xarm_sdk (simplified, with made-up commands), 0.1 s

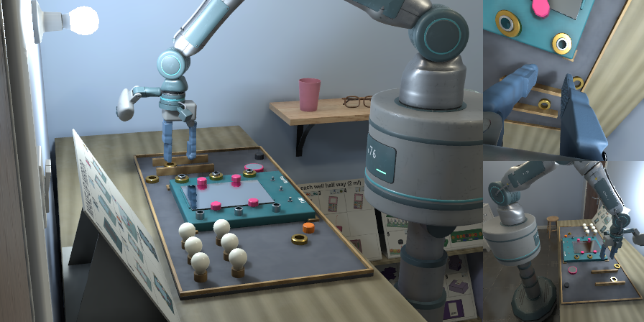R 639 -240 82, 6 0 -100, 100 0 6, 44. Base. Camera 948 1399 663, -28 -90 -34, -96 29 1
arm.set_servo_cartesian([639.2, -240.2, 82.2, 176.8, 0.3, 90.0])
arm.set_gripper_position(418)
base.move(0.0, 0.0, 0.0)

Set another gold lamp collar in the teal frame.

arm.set_servo_cartesian([638.4, -288.0, 82.4, 176.9, 0.2, 88.5])
base.move(0.0, 0.1, 0.0)
